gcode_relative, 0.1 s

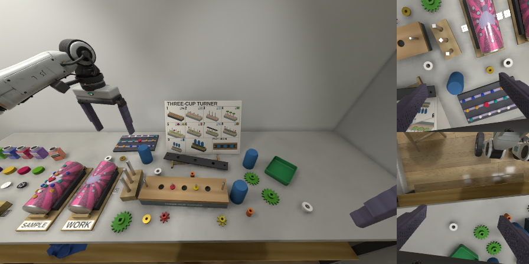R 298 -345 284, 2 2 -100, 8 100 2, 128. L 513 407 263, 0 0 -100, 0 100 0, 128. Base. Head 10 38. Camera 155 14 573, 78 13 -61, 17 -99 0

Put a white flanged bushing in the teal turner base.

T1 G91 G1 X-0.4 Y-4.2 Z-3.4 A0.8 B-0.1 C-0.9 S128.0
